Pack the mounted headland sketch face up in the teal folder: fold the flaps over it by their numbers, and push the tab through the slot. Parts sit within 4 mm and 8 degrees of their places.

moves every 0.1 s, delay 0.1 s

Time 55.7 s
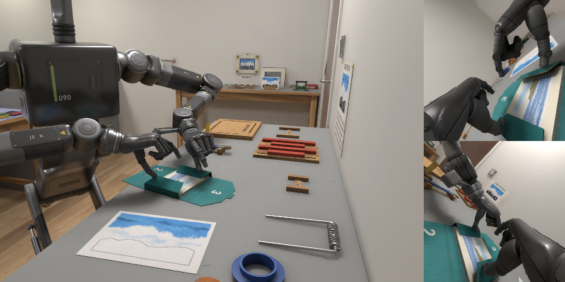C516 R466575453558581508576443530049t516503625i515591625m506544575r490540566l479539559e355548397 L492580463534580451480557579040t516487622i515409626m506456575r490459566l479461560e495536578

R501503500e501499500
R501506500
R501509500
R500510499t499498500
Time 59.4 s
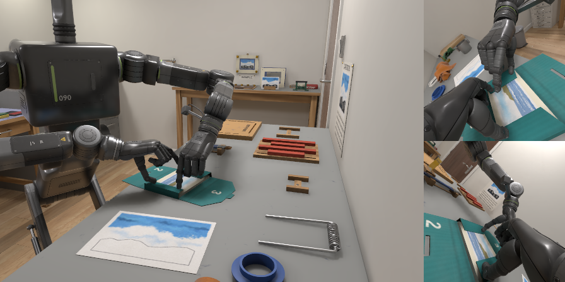C516 R466580453558581508576443531047t517505621i515591625m506544575r490540566l479539559e354550398 L484585454492600505551500586062t515505623i515401625m506456575r490459566l479461560e506528547

Rt503488499
Lt501494502
Rt503488499
hold
R498497498
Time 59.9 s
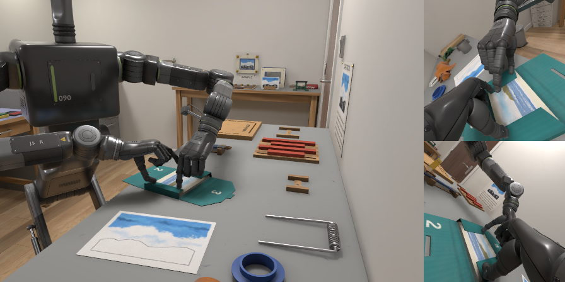C516 R466580453558581508576443531047t516505621i515591625m506544575r490540566l479539559e354551398 L484585454493600505550499586062t515505624i515401625m506456575r490459566l479461560e506528547

R497486495
R482482491501501497500
R461486491503501493500t499499501
R443495492505502491500t498508503
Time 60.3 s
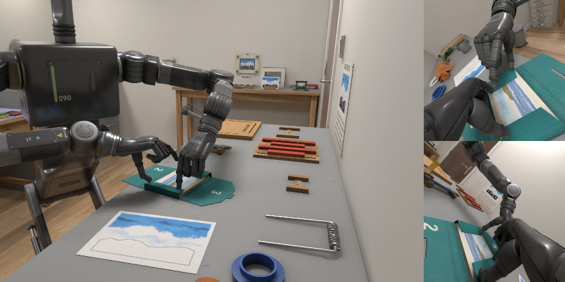C516 R464576452559581508576442530058t519495621i515591625m506544575r490540566l479539559e352548397 L484585454493600505551499586062t515505624i515400625m506456575r490459566l479461560e506528547

R436498492505502490500t497509503
R439501493505502490500t497506502 Lt501495501
R445506495504502491500
R455517498504501493500
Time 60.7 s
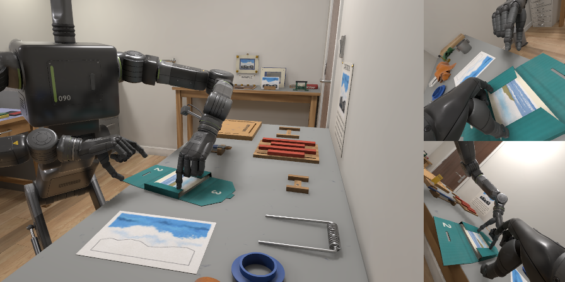C516 R441574449568572511569431524050t516502624i515591625m506544575r490540566l479539559e322555402 L483585454493600505550499586062t515505624i515401625m506456575r490459566l479461560e506528547

R466531503502501496500
R478544507502501498500 Li501500500
R487552511
R494552513
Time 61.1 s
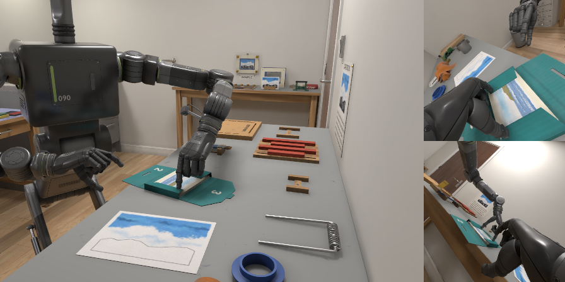C516 R427584449573567512564426521049t515503624i515591625m506544575r490540566l479539559e302562418 L483585454493600505550499586062t515505624i515401625m506456575r490459566l479461560e506528547

R501545516
R507530517 Lt502496501
R511514519
R511495516
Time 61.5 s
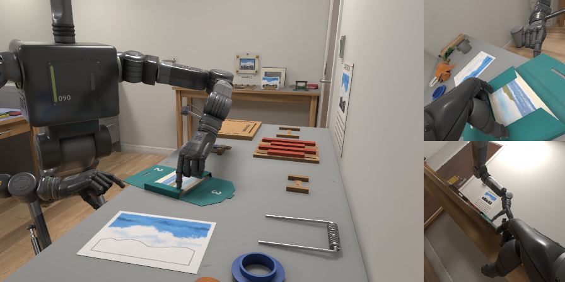C516 R426602455574566512564425520049t515503624i515591625m506544575r490540566l479539559e301573431 L484585454493600505550499586062t515505624i515400625m506456575r490459566l479461560e506528547

R508478510
R508467503
R509464497 Lt504495501
R514466492499499501500i500503500 Lt505495501
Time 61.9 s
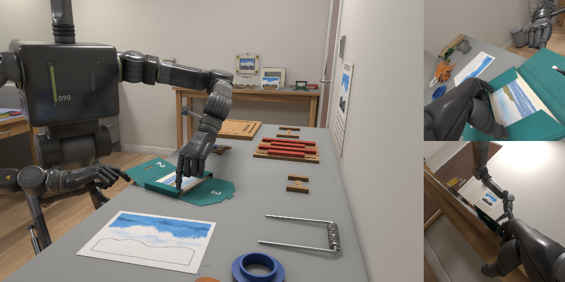C516 R429596460574566512564426520048t515503624i515589626m506544575r490540566l479539559e304573429 L484585454493600504551500586063t513506624i516401625m506456575r490459566l479461560e506528547

R518469489499499504500 Li499501500
R522473487498499509500 Lt505495502
R523477487497500514500i500503499 Lt506495502
R525482487495500517500
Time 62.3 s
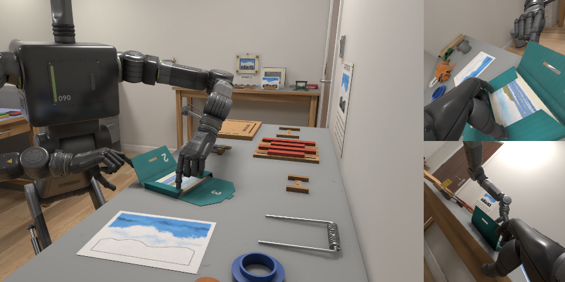C516 R435584456570570512567429521049t515503624i515590626m506544575r490540566l479539559e314566414 L484585454493600504551500586063t513506624i516401625m506456575r490459566l479461560e506528547

R529487487495499516500 Li498500500
R531493488496499515500 Lt506495501
R531499490496499515500
R527503495496500517500 Lt507495501
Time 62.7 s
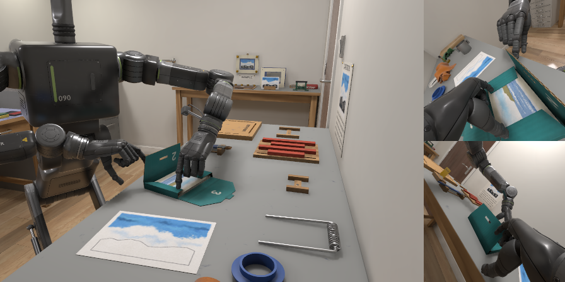C516 R445579452554584508580446526049t515503624i515591625m506544575r490540566l479539559e334552398 L484585454493600504551500586062t514506625i516401626m506456575r490459566l479461560e506528547

R521506499496500517500
R515508503496500518500
R510508506496499518500i500502500 Li498500500
R506506508495499518500 Lt508494501
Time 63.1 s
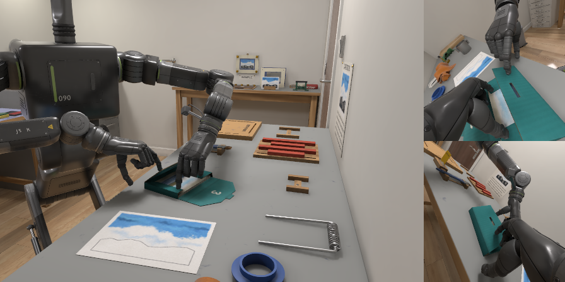C516 R452582451533594503590467528050t515503624i515592625m506544575r490540566l479539559e352541394 L484585454493600505551500586063t514506624i516401626m506456575r490459566l479461560e506528547

R502504508495500517500i500500501
R500504506496500514500i500499501 Li498501500
R499505504498500509500i500497501 Lt503495501i499502500m500500499
R499508502i501496501 Lt501492502i500506502m500500498r500500498l500500498
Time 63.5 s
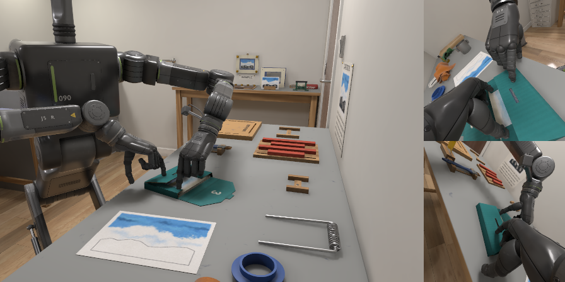C516 R453584453510599497595491530051t515503624i514595625m506544575r490540566l479539559e367533395 L484586454493600505551499586063t515506624i515400626m506456575r490459566l479461560e506528547

R498511501i502495501 Lt501489502i500510502m500500497r500500497
R497513500i503495501 Lt501492502i500507502m500500497l501500497
Ri503494501 Lt501491502i500507502m500500497r500500497
Ri504492501 Lt502490502i501508502m500500497r500500497l501500498
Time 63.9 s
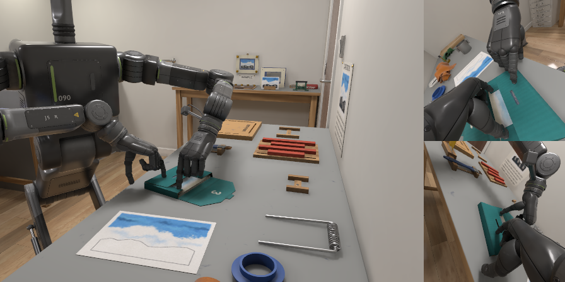C516 R453585454511599497595490530051t515503624i513595625m506544575r490540566l479539559e366534395 L483585454493600504551500586062t513506624i515402626m506456572r490459564l479461558e506528547

Ri504490501 Lt502486502i501511502m500500497l500500498
Ri505490501 Lt502485502i501512502m500500497r500500497l500500498
Ri505489502 L500510503t502488502i500509501m500500497l500500498
R499511500i505488502 L501499503t502493502i500503501m500500497r500499497l500499498
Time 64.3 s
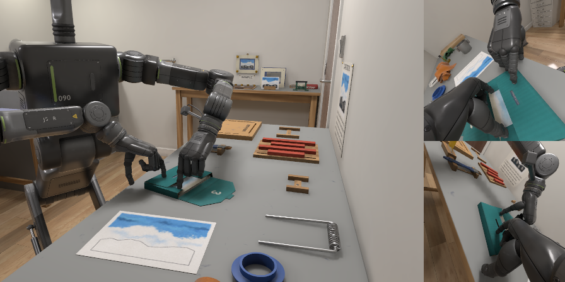C516 R453585454512599497595489530052t515503624i513595624m506544575r490540566l479539559e366535395 L483585454493600504551500586057t513504625i515406627m506456568r490460561l479460555e506528547

R500511499i505487502 L502486502t502493501i500502500m500500497l500499498
R500511499i505487502 L505481498502494499500t502493500i501503500m500500497r500499498l500499498
R500511498i504487502 L508483495505487497500t501493500i501505501m500499498r500499498l500499498
Ri504488502 L509490493507482497500t500495500
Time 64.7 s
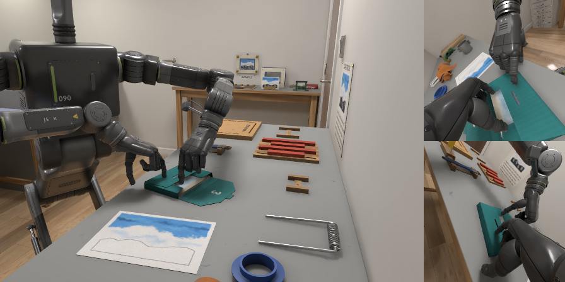C516 R454585453513599498595489530050t515503624i515593625m506544575r490540566l479539559e366535395 L484582454493600506549498587047t515495626i515411627m506456564r490459558l479459553e507527548

L508493492507483497500t500509498i500490498m500500511r500501509l500502508
Ri503489501 L505496495505489498500t500506499i500494498m500501510r500501508l501502507
Lt500499500i500501500m500500505r500500504l501501504
Ri502488501 Lt500505499i500497498m500500503r500500502l500500502
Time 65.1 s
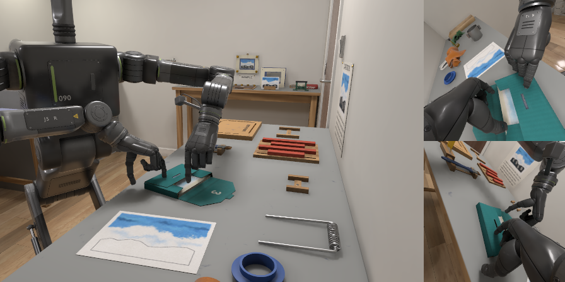C516 R454584453513599498595489530050t515503624i516591626m506544575r490540566l479539559e366534395 L487579452495599513529489595051t515498625i516407627m506457572r490460563l479461557e507524544

Li499496499
R500499500500500500500
Lr500500501
Ri501489500
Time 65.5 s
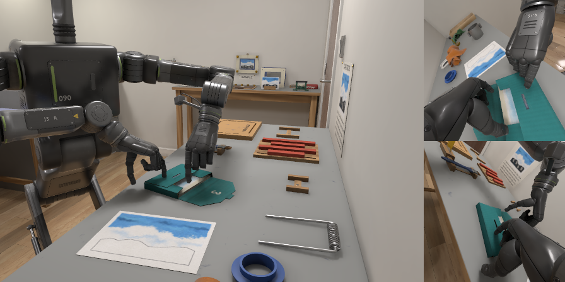C516 R454584453513599498595488530049t515503624i516590626m506544575r490540566l479539559e366535395 L488579452495599513529489595056t515502624i515404626m506457574r491460565l478461559e507524544

Ri500495500
Ri499497500
R496505500499500502500i499498500 L498499500500499500500
R494511500499500505500i499499500 L499498500501498499500
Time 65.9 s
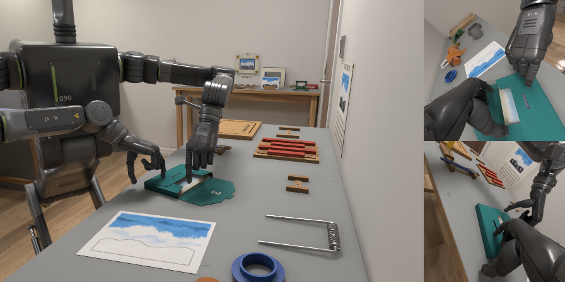C516 R455584453513599498595488530046t515503624i517585626m506544575r490540566l479539559e366534395 L488579452495599513529489595057t515502624i515404626m506457574r491460566l478461559e507523545

R494513499498500506500i499500499 L501497498503494499500t500498500i500499500
R495513499i500499500 L505495494505488497500t500494501i501504501m500500499
Ri501498500 L509495490507483497500t500497500i500501499m500499500
L511495487509481496500t500498500i500502499m500499500
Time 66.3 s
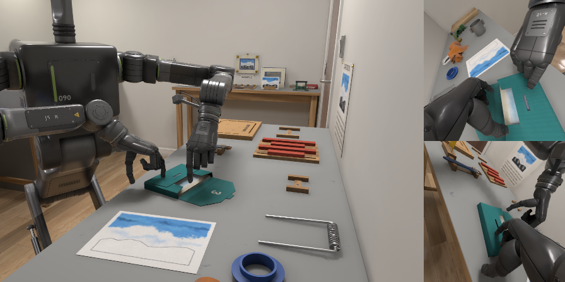C516 R453584453511599497595491531049t515503624i514590625m506544575r490540566l479539559e366534395 L488577451495599516521485597055t515500624i515404626m506457574r491460566l478461559e507523543

Ri502497501 L512495487509480496500t500498499i500501499m500500501
L512496487509480496500i500503500
L512497487508481496500t500495501i500506501m500501499
R498512499i502496502 L512499486508482496500t500499500i500503500m500500499
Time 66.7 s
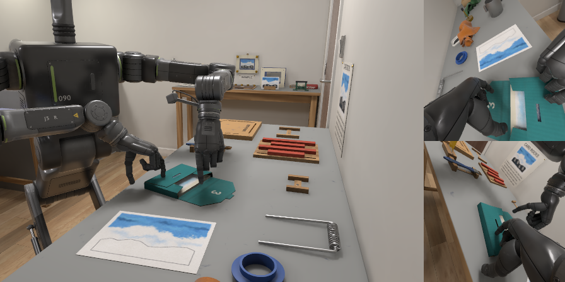C516 R453584453512599497595490531049t515503624i514591625m506544575r490540566l479539559e366534395 L493576447495596526494473596050t515497624i515407625m506456575r491460566l478461559e507520534

L514499486508481496500t500497494i500504494
Ri503496502 L515500485509481496500t500497492i500503493e495492471
L515502486508482496500i500504492e494493471
L516505487508483496500t500497494i500503495e493495472
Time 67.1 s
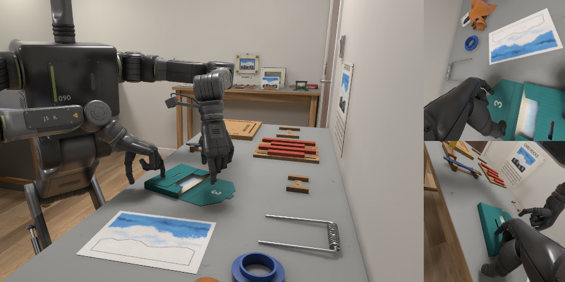C516 R453584453512599497595489531049t515503624i514590626m506544575r490540566l479539559e366534395 L498575442491593535469464588042t516492620i515414621m506456574r491460566l478461559e506518524

Ri503497501 L515511490506486497500t500495498i500504500
L514518492504491498500t500498497i500501498
L511521496502496499500t499500499
Ri502496500 L508519498i500499497
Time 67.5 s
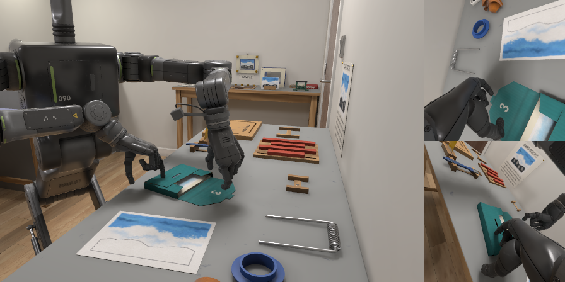C516 R453584453512599497595489531049t515503624i515591626m506544575r490540566l479539559e366534395 L503579438487590541451458577036t516488615i515418617m506456574r491460566l478461559e503518515

L505513500
L502506500
L501502500t500500499
hold
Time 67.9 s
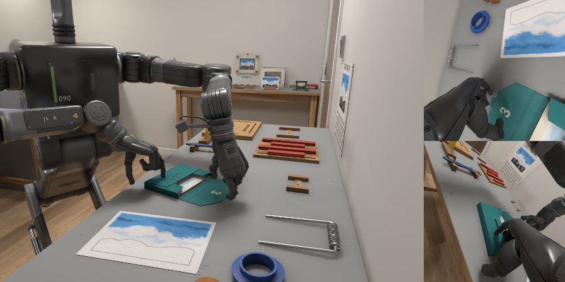C516 R453584453512599497595489531049t515503624i515591625m506544575r490540566l479539559e366534395 L506585437487590542450458576038t515489614i515417614m506456574r491460566l478461559e503521513

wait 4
L500499502
hold
hold
hold
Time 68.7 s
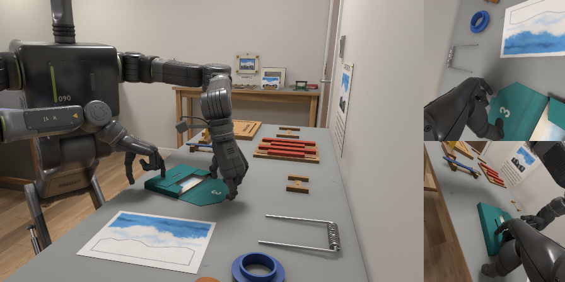C516 R453584453512599497595489531049t515503624i515591625m506544575r490540566l479539559e366534395 L505585437487590542450458576037t515489613i515417614m506456574r491460566l478461559e503521514

L496495506
L490489514
L480486526
Ri502496502 L471487536e509491531
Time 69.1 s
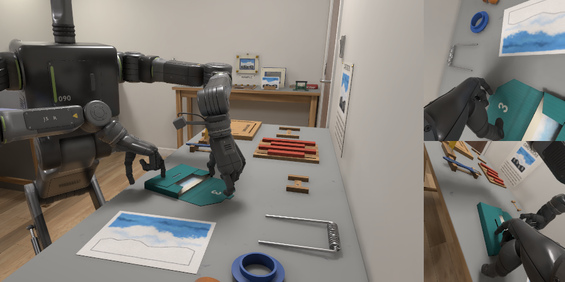C516 R453584453512599497595489531049t515503624i515591625m506544575r490540566l479539559e366534395 L502582442488590542450458576037t515489613i515417614m506456574r491460566l478461559e505519519

L465492543
L463496546
L464501545
L467504542
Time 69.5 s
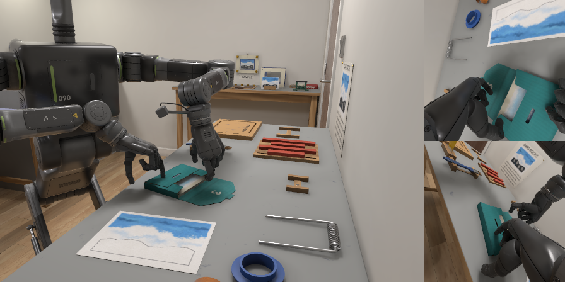C516 R453584453512599497595489531049t515503624i515591626m506544575r490540566l479539559e366534395 L489580457488590541450458576037t515489613i515417614m506456574r491460566l478461559e507518529

L477509531
Ri503496500 L487513522
L497511513e500501509
L502506510
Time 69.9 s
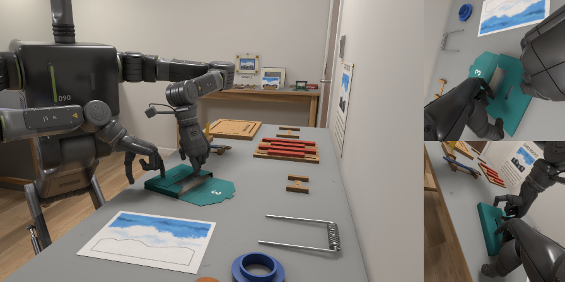C516 R453584453512599497595489530050t515503624i515591626m506544575r490540566l479539559e366534395 L481583468488590542450458576037t515489613i515417614m506456574r491460566l478461559e508520538

L505501507
L504500506
Ri502495501
L502499501i499501500
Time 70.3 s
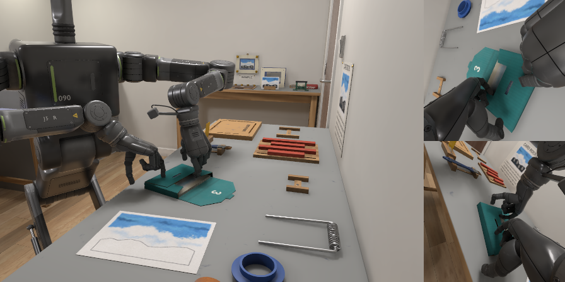C516 R453584453512599497595489530050t515503624i515591625m506544575r490540566l479539559e366534395 L482584471488590542451458576038t515489613i516416614m506456574r491460566l478461559e508519542

L500498496
L498496491
L497496492500499500500i499501500
hold
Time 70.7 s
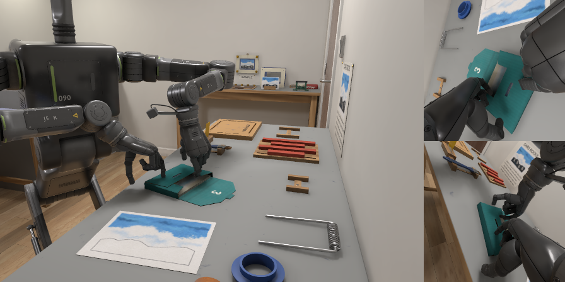C516 R453584453512599497595489530049t515503624i515591625m506544575r490540566l479539559e366534395 L482583469487590542450458576037t515489613i515417614m506456574r491460566l478461559e508519539

L500499499
hold
Ri503494501
hold
L501501500
L502503502
L503506504
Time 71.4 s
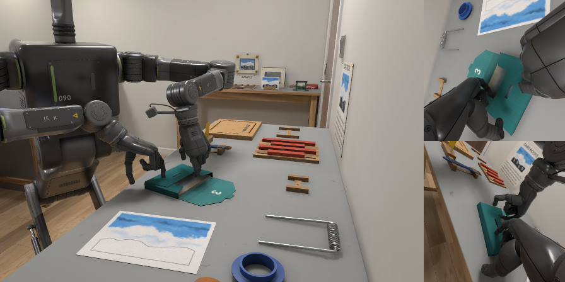C516 R453584453512599497595489530049t515503624i515591625m506544575r490540566l479539559e366534395 L482583469487590542450458576037t515489613i515417614m506456574r491460566l478461559e508519539

L504505506
L505502506
Ri502494501 L505500507
L505500507
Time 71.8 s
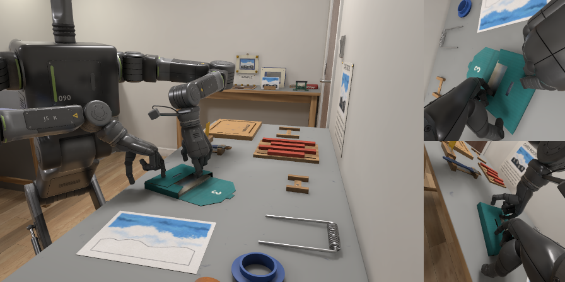C516 R453584453512599497595489530050t515503624i515591625m506544575r490540566l479539559e366534395 L483584470487590542451458576037t515489613i515417614m506456574r491460566l478461559e508520541

hold
hold
hold
L501499501
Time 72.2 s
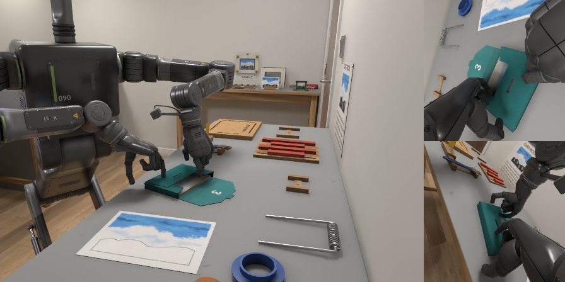C516 R453584453512599497595489530050t515503624i515592625m506544575r490540566l479539559e366534395 L484585472487590542451458576038t515489613i515417614m506456574r491460566l478461559e508519543

Ri502493501
L500499498
Ri502492501 L497499494
Ri503492502 L496497490
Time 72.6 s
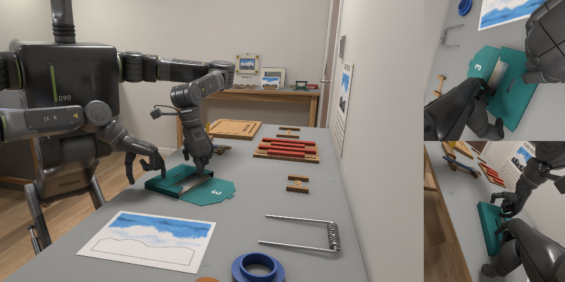C516 R453584453512599497595490530050t515503624i515591625m506544575r490540566l479539559e366534395 L484584472487590542450458576037t515489613i515417614m506456574r491460566l478461559e508519543

L497493486
L499492486
hold
Ri503492501
